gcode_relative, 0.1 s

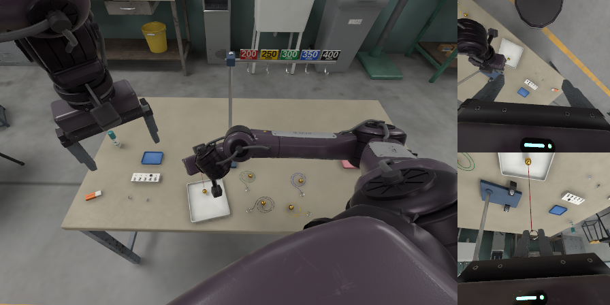R 523 -190 248, 67 -6 -74, 9 100 0, 16. L 444 -20 497, 0 0 -100, 0 100 0, 110. Camera 119 -43 818, 51 -34 -79, -55 -84 0

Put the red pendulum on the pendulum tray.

T1 G91 G1 X-2.9 Y0.3 Z-16.1 A0.1 B1.0 C0.0 S0.3
